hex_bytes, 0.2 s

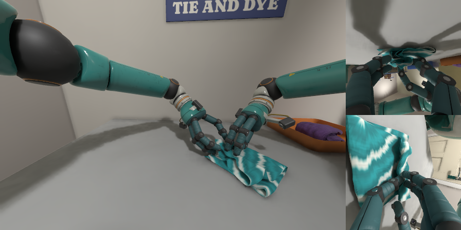R 160 174 263, -63 61 -47, -49 -79 -37, 0, tips 0 -8 146, 12 5 147, -12 5 148. L 132 169 292, 61 58 -54, 73 -13 67, 50, tips 0 34 145, 12 -33 146, -12 -33 146. Base. Head 6 17. Camera 207, 0 29 96, 100 0 0

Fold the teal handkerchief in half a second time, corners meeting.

7F67EC7D2800800800FFF80080080080080080080080080082C81C82A8008008009A5800800800800800800800800800800800800800800
